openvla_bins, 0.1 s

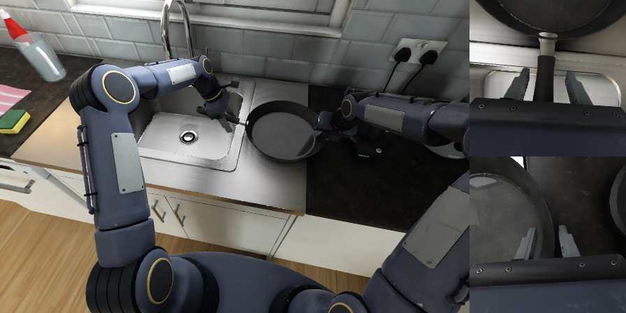R 301 -75 778, -5 23 97, 97 23 0, 34. L -15 -122 816, 43 60 68, -19 79 -58, 56. Camera 630, 0 -58 -81

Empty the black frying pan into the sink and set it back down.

128 128 128 128 128 128 0 128 128 128 128 128 128 37
